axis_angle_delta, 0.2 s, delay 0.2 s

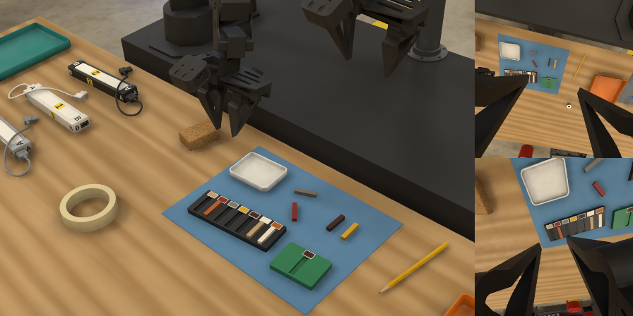R 371 -28 146, 20 0 -98, -6 100 -1, 34. L 291 189 313, -1 -3 -100, 5 100 -3, 66. Camera 952 643 790, -52 -58 -63, -70 71 -7

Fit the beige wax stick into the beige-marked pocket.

right position: 3.3 5.7 -5.0; rotation: 0.09 -0.99 0.11 13.3; gripper: 1.9
